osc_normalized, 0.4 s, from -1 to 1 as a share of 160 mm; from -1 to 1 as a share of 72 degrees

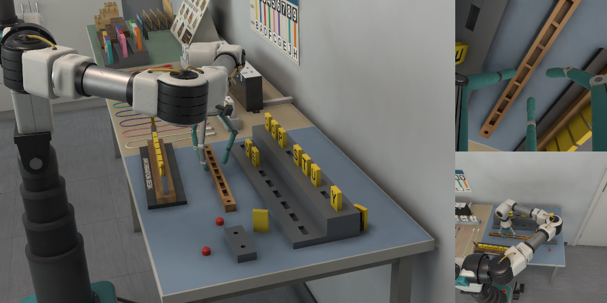R 454 -111 57, -1 0 -100, -100 3 1, 56, tips 0 -35 200, 30 17 199, -30 17 200. Base. Camera 141 -1666 813, 21 89 -42, 97 -25 -6

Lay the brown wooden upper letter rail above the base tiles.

[0.017, 0.010, -0.047, 0.000, 0.000, 0.000, 0.36, 0.000, 0.000, 0.000, 0.000, 0.000, 0.000, 0.000, 0.000, 0.000, 0.000, 0.000, 0.000]
